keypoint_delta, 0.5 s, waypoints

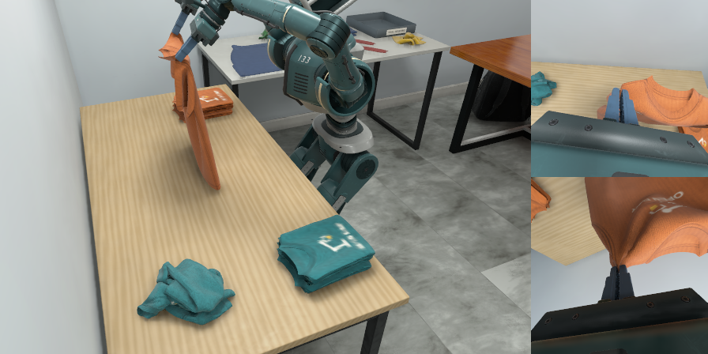R -289 385 1379, -52 83 -19, 23 -8 -97, 3. L -236 388 1143, -68 72 -15, -20 1 98, 4. Base. Camera 1619, 0 57 82, 100 0 0

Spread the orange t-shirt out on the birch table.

R542468536517509499505505508 L476472524503504520491496511
